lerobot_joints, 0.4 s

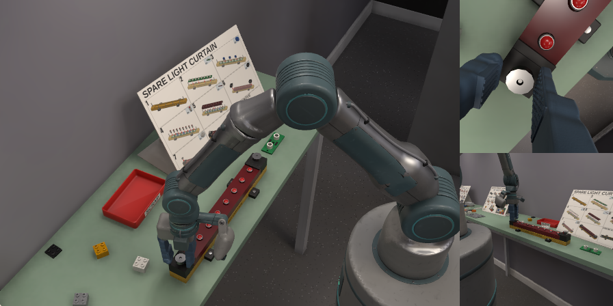R joints -22 38 108 -1 33 -83, 518 193 66, 0 -1 -100, -96 -27 0, 36. Torso joints 245. Base. Camera 75 899 1276, 30 -64 -71, -91 -42 0
{"j1.pos": -21.7, "j2.pos": 38.0, "j3.pos": 108.4, "j4.pos": -0.5, "j5.pos": 33.5, "j6.pos": -83.5, "grip.pos": 40, "t1.pos": 244.6, "forward.pos": 0.0, "left.pos": 0.0, "turn_left.pos": 0.0}

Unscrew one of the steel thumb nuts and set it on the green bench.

{"j1.pos": -23.0, "j2.pos": 38.8, "j3.pos": 106.5, "j4.pos": -0.4, "j5.pos": 34.9, "j6.pos": -29.1, "grip.pos": 40, "t1.pos": 244.7, "forward.pos": 0.1, "left.pos": 0.0, "turn_left.pos": 0.0}
